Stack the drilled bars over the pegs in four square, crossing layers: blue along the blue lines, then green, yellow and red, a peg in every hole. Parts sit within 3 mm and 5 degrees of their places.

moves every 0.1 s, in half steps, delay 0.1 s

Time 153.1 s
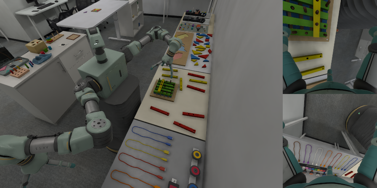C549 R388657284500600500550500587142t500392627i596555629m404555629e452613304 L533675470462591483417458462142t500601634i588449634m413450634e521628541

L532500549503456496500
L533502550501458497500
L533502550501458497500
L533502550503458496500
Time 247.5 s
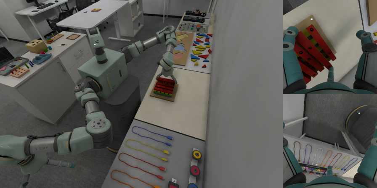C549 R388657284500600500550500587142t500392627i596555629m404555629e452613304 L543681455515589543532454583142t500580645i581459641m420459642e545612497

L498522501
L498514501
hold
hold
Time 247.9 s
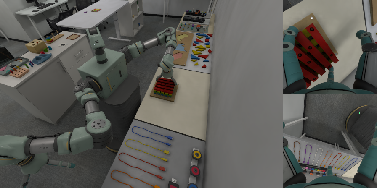C549 R387657284500600500550500587142t500392627i596555629m404555629e452613304 L543684455516589543532454583142t500580645i581459641m420459642e545614497

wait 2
L499498503i487504506m514504506
L500498504t500505498i492501503m508501503
Lt500514493i501496498m499495498
L500498504t500519489i507492493m492492493
L500498504t500515491i507492493m492491493
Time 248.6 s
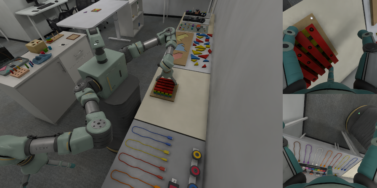C549 R387657284500600500550500587142t500392627i596555629m404555629e452613304 L543684455516589543532454583142t500590641i582457640m419457640e545614497

L500496504i506492494m494493494
L500484504i502497497m498496497
L498466505i500499499m500499499
L501436506498502501500
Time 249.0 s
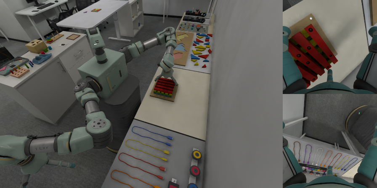C549 R388657284500600500550500587142t500392627i596555629m404555629e452613304 L544682456515589543532454583142t500601634i587450634m412449634e544613498

L503410510498508501500
L513398523500516500500i501500500
L521402537499526498500
L527424549499534498500
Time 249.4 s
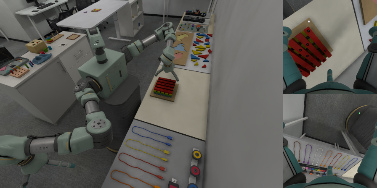C549 R387657284500600500549500587142t500392627i596555629m404555629e452613304 L545667458518589541537455581142t500601634i587450634m413449634e538602505

L531448556500540500500
L535472558502542499500
L534484557502544499500
L533494555502544499500
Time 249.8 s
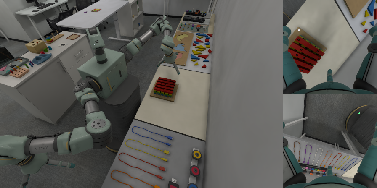C549 R387657284500600500550500587142t500392627i596555629m404555629e452613304 L552658468528590535556455570142t500601634i588450634m413449634e530600519

L532496553500544500500
L532500553499542498500
L529500552499542498500e468558569
L527504552502542499500e470568565
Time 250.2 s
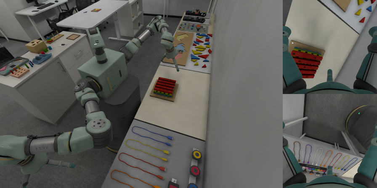C549 R388657284500600500549500587142t500392627i596555629m404555629e452613304 L558658477537590525573456552142t500601634i588450634m413449634e523608533

L527504549502542499500e472576560
L526508545502540499500e471572551
L521508541499534498500e472570543
L515508531499526498500e478554531
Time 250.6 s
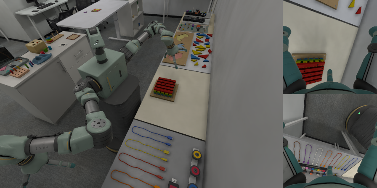C549 R388657284500600500550500587142t500392627i596555629m404555629e452613304 L564660486543589514585455529142t500601634i588450634m413449634e517622543

L509506520500518500500e487538519
L504502511502510499500
L500500504
hold
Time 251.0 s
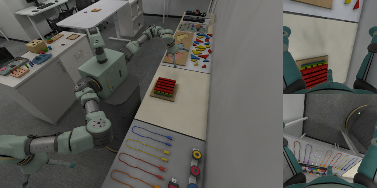C549 R388657284500600500550500587142t500392627i596555629m404555629e452613304 L565661489544589510587455521142t500601634i588450634m413449634e515627546

hold
hold
hold
hold
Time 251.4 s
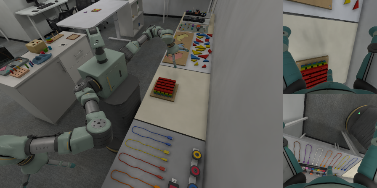C549 R388657284500600500549500587142t500392627i596555629m404555629e452613304 L565661489544589511587455521142t500601634i588450634m413449634e515627546

hold
hold
hold
hold
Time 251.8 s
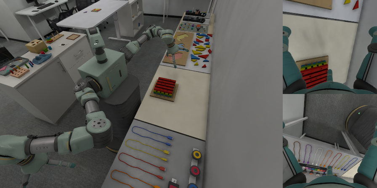C549 R388657284500600500549500587142t500392627i596555629m404555629e452613304 L565661489544589511587455521142t500601634i588450634m413449634e515627546

done
